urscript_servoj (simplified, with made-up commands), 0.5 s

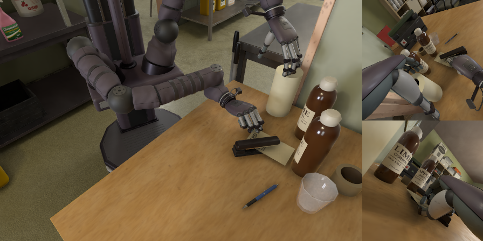R joints -2 100 73 85 -2 -83 -91, 663 282 16, 71 12 -70, 70 7 71, 0, tips 13 40 136, 17 48 123, 7 35 80, -9 32 70, -22 32 63. L joints 8 0 -2 109 -19 32 -4, 547 399 211, 0 0 -100, -100 0 0, 114, tips 15 24 137, 21 -109 141, 4 -109 141, -13 -110 136, -28 -111 118. Torso joints 381. Camera 1076 -193 648, -66 29 -69, 43 90 -5
right: servoj([-0.0356, 1.7486, 1.2698, 1.4851, -0.0264, -1.4402, -1.5969])
right: rq_move(255)
right: set_thumb([0.013, 0.040, 0.136])
right: set_index([0.017, 0.048, 0.123])
right: set_middle([0.007, 0.035, 0.080])
right: set_ring([-0.009, 0.032, 0.070])
right: set_little([-0.022, 0.032, 0.063])
left: servoj([0.1397, 0.0027, -0.0272, 1.9000, -0.3279, 0.5572, -0.0665])
left: rq_move(0)
left: set_thumb([0.015, 0.024, 0.137])
left: set_index([0.021, -0.109, 0.141])
left: set_middle([0.004, -0.109, 0.141])
left: set_ring([-0.013, -0.110, 0.136])
left: set_little([-0.028, -0.111, 0.118])
set_torso([0.381])

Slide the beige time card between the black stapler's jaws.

right: servoj([-0.0369, 1.7438, 1.2719, 1.4935, -0.0210, -1.4482, -1.5997])
right: rq_move(215)
right: set_thumb([0.016, 0.008, 0.139])
right: set_index([0.018, 0.046, 0.120])
right: set_middle([0.007, 0.035, 0.076])
right: set_ring([-0.009, 0.032, 0.067])
right: set_little([-0.022, 0.032, 0.060])
left: servoj([0.1400, 0.0036, -0.0274, 1.8991, -0.3271, 0.5574, -0.0673])
